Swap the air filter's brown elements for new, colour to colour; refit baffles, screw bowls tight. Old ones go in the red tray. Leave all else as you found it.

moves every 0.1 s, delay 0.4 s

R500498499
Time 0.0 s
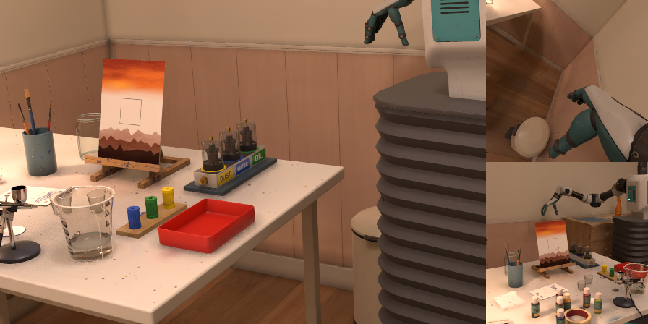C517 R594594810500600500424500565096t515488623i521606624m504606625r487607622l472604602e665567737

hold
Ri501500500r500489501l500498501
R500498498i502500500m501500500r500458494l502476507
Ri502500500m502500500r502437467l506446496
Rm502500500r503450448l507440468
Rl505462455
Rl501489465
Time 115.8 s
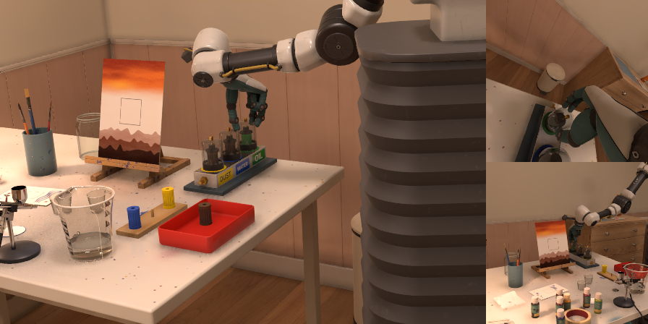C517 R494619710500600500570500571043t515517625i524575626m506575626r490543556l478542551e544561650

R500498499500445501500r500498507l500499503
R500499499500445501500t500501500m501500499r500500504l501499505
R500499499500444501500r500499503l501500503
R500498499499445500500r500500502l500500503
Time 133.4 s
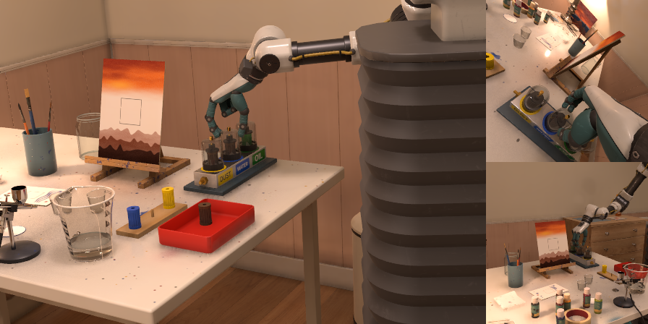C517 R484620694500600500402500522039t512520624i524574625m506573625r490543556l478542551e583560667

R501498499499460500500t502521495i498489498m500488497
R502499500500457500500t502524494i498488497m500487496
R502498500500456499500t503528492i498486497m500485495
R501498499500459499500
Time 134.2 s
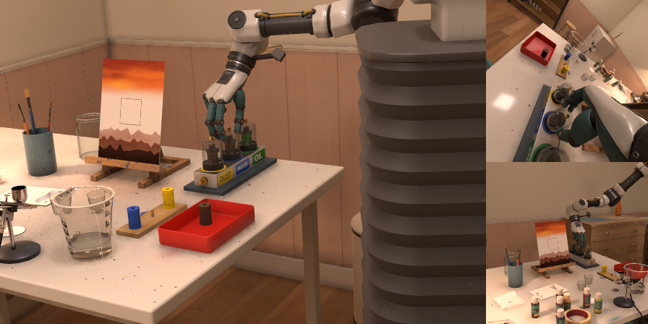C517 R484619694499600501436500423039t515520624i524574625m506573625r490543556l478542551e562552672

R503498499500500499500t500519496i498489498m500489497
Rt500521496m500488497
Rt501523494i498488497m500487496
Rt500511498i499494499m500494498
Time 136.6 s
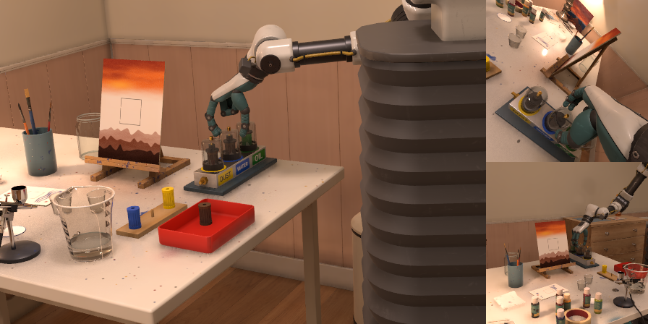C517 R484619694500600500413500549049t515515624i524579625m507579625r490541564l478540558e583565660

R499499498500556499500r500499501
R499499498500556499500
R500498498500542499500
R501498498500520499500
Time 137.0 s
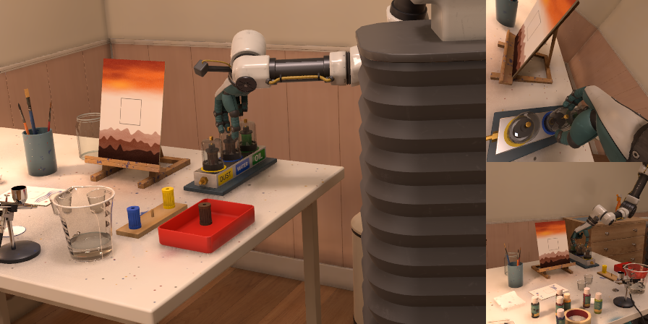C517 R484619694499600500474500596049t515515624i524579625m507579625r490541565l478540559e568571644

hold
R502498499500500499500
R501497499
Rt500501500i500499500m500499500
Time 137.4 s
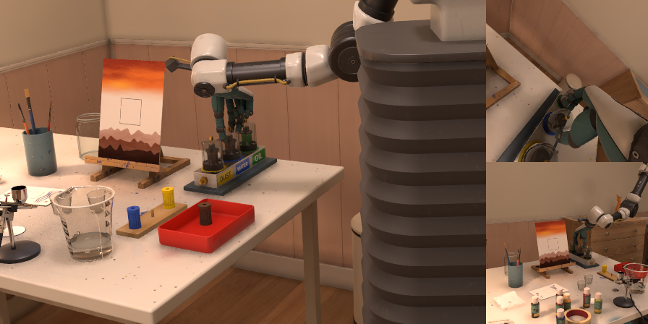C517 R484619694499600500546500589049t515515624i524579625m507579625r490540566l479539560e547567639

R500499499500499500500t500505500i500495500m500495500
R500499499500497500500
R501498499500482500500t500505500i500495500m500495500
R501498499500461500500t500501500i500499500m500499500
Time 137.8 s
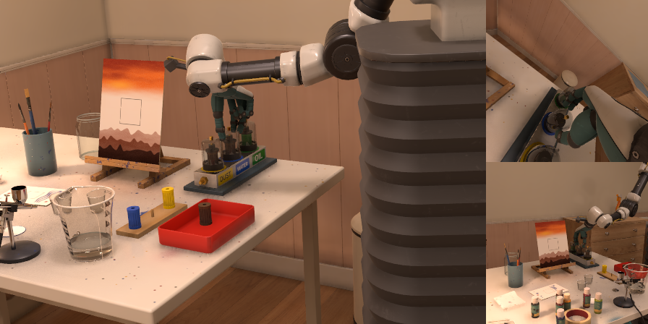C517 R484619694500600500550500587049t515515624i524579625m507579625r490540566l479539560e546566639

R502498499500448500500t500508499i500496499m500496499r500500499l500500499
R502498499500444500500t500516497i499493499m500493498r500500497l500500497
R501498499500444500500t500521495i499490498m499490497l501500497
R500498499500443501500r500500497
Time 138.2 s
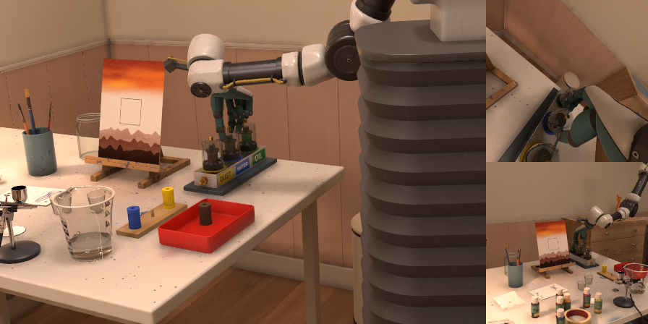C517 R484619694500600500540500592043t515518625i524575625m507575625r490540566l479539560e549568639

R501498499499446501500t499520496i499489498m500489497r500500497l501501497
R501498500499448500500r500500497
R500498499500452500500r500500497l500500498
R501498499500456501500r500500497l500500498
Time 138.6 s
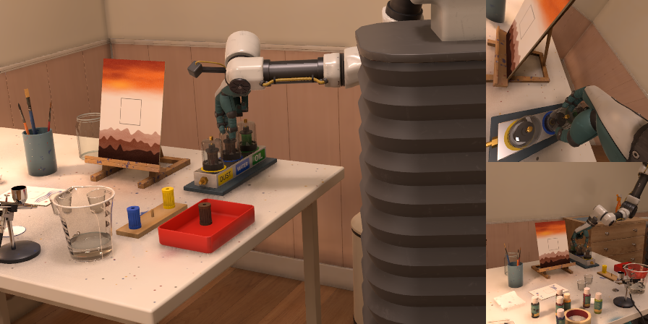C517 R484619694501600500462500593040t517519624i524574625m506575625r490540564l479539557e570571646

R501498499499459501500
R501498500499462500500
R501499500499463499500r499501498l500501499
R501499500499463499500
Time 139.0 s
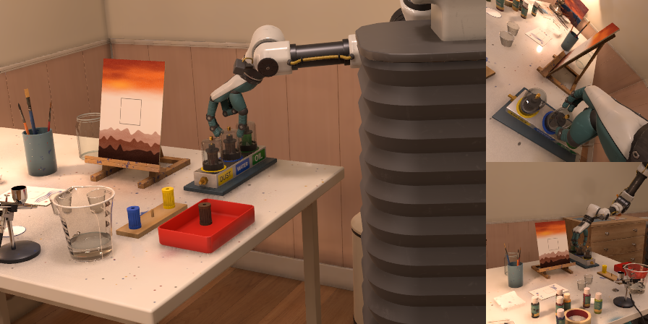C517 R484619694501600501409500541040t516519624i524574625m507574625r491540560l479540554e583564661

R501498500499461499500
R501498500499460500500r500502499l500501499
R500498500499459500500
R500498500500459500500
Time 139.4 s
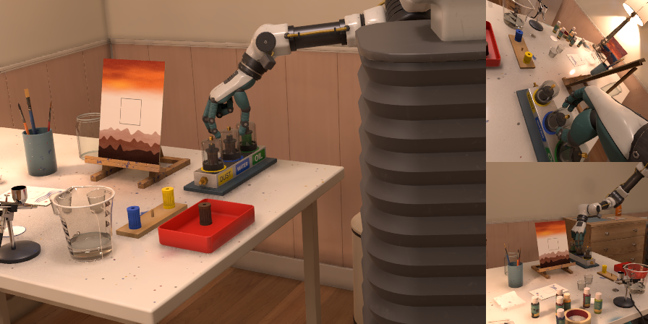C517 R484619694500600501401500484040t515520624i524574625m507575625r490540558l479540552e581556672

R501498500500461499500
R501498500500462499500
R501498499499473499500
R501498498500488499500
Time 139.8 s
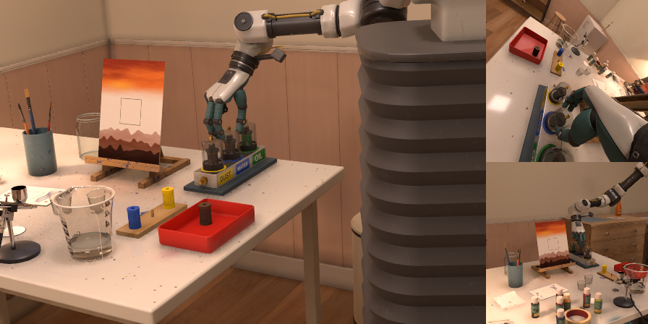C517 R484619694500600501427500432040t516520624i524574625m507575625r490542556l478541551e566552673

R501498498500497499500
hold
hold
R501498499500501500500t499518496i499490498m499490497
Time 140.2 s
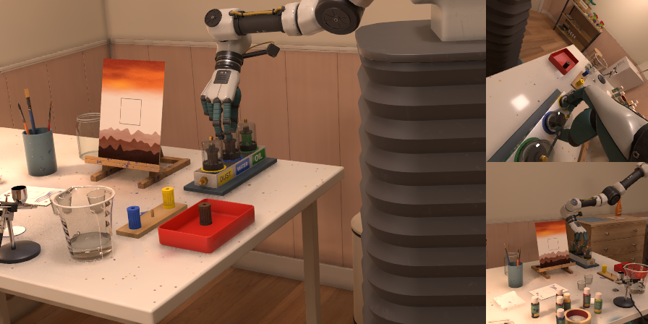C517 R484619694499600500471500404040t516520624i524574625m507575625r490542556l478541551e545548669

R501498499500503500500t500508499i499495500m500495499
R501498498500507500500t500499500i500501500m500501500
R501498499500512500500t500498500i500503500m500503500
R501499500501525500500t501497500i500504500m500504500
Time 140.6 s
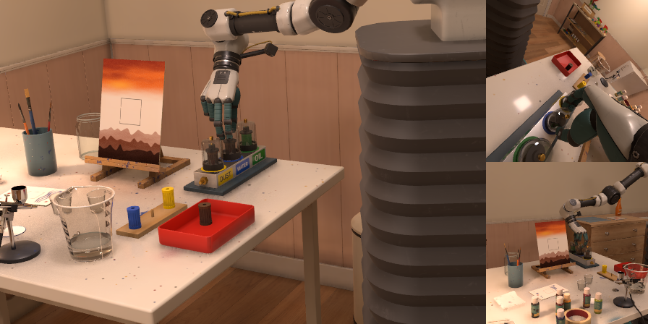C517 R484619694500600500472500404040t516520624i524574625m507575625r490542556l478541551e544547668

R501499499501537500500
R502498498500542500500m500501500
R502497498499542501500t500498500r500500501l500500501
R501498498500542501500t499499500r500500503l500500503
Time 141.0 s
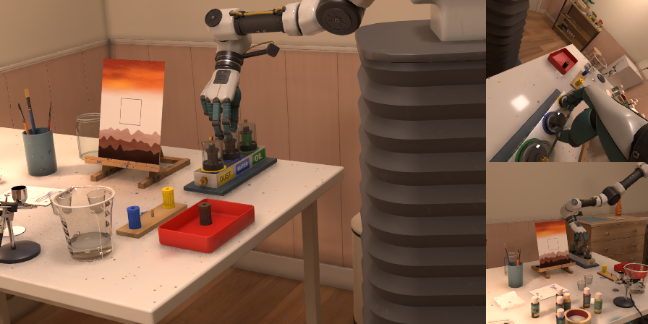C517 R484619694500600500462500407044t515518625i524576626m507577625r490542556l478541551e549549670

R500498498500541501500r500499503l500499503
R500498498500539501500r500497504l501497504
R500498498500539500500r500497504l501498504
R499499498500539500500l501499504
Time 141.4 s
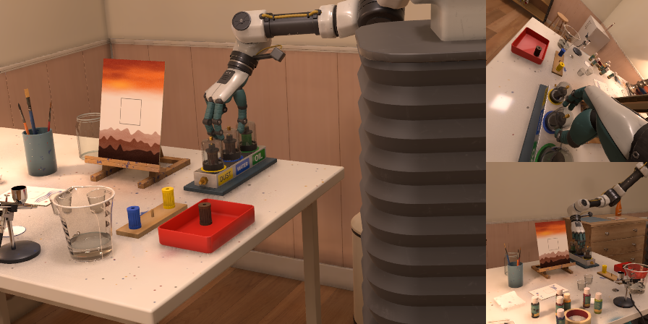C517 R484619695501600500418501443048t516515625i524578626m507579625r490542556l478541551e570553674

R499499499500539500500r500500502
R500500499500540500500r500500502l500500502
R500500499501546500500t500501500
R500499499501551500500r500500502l500500501
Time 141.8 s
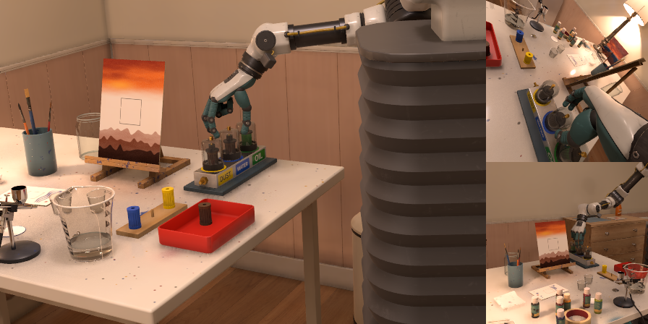C517 R484619694501600500400501505049t515515625i524578626m507579625r490539562l479539557e583559668

R500499499500554499500r500501501
R500499499500556499500r500501501
R499500499500556499500
R499500499500556499500
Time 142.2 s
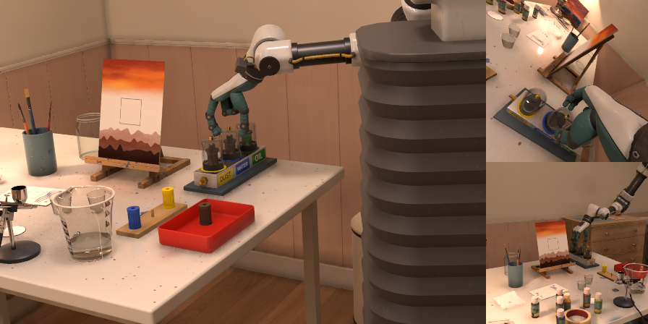C517 R484619694500600499417500555049t515515625i524578626m507579625r490539564l479539559e582566658

R500499499500556498500
R501498499500552498500
R501498498500533498500
hold
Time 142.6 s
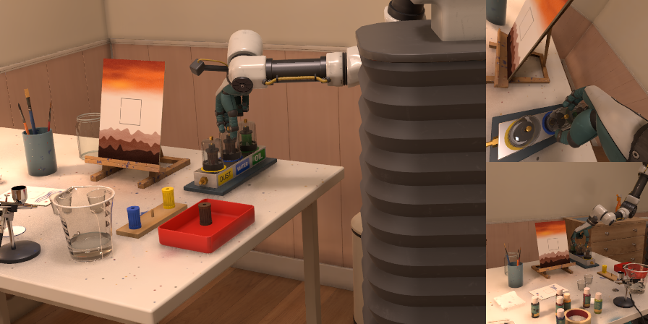C517 R484619694499600499481500598048t516515625i524578626m507579625r490540566l479539559e566571644

R502498498500502499500
hold
Rt500505500i500494500m500495500
R500499499500498500500
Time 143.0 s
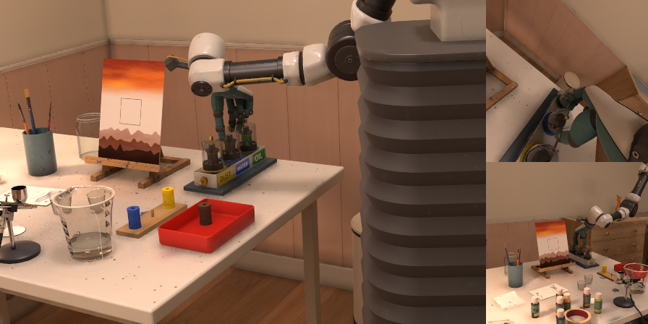C517 R484619695499600500548500588048t515515625i524578626m507579625r490540566l479539559e546567639

R500499499500493500500t499501500i500494500m500495500
R500499499500474500500t500499500i500499500
R501499499500455500500t500508499i499495499m500497499
R501498499500446500500t501517497i499492498m500493498r500500497l501500498
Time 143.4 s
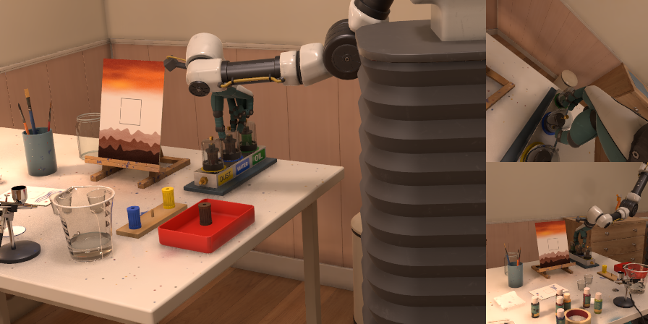C517 R484619694500600500550500587046t516516625i524577626m507578625r490540566l479539559e546566639

R501498499500444501500t501522495i499489498m500491497
R501498499500443501500r500500497l501500497
R501497499500444500500t501521495i498488497m500490497r500500497l501500497
R500497499500446500500r500500497
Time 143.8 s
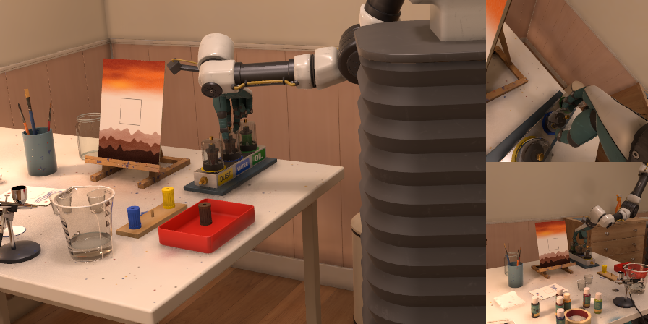C517 R484619694501600500516500599042t515517625i524574626m506574625r490540566l479539559e556570640

R500498499499450501500r500500497l500500498
R500497499499454501500i499488498r500500497l500500498
R501497499499459500500
R501497499499461500500r500501498l500501498
